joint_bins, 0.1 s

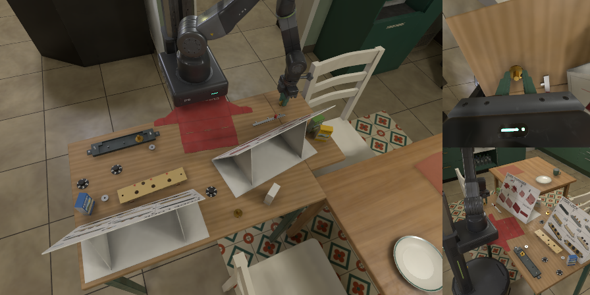R joints -70 55 102 -1 23 -12, 268 375 822, 1 0 -100, 99 -12 1, 24. Torso joints 528. Base. Camera 967 -253 1770, -49 23 -84, 36 93 4

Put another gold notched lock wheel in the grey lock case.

128 128 128 128 128 128 10 128 128 128 128
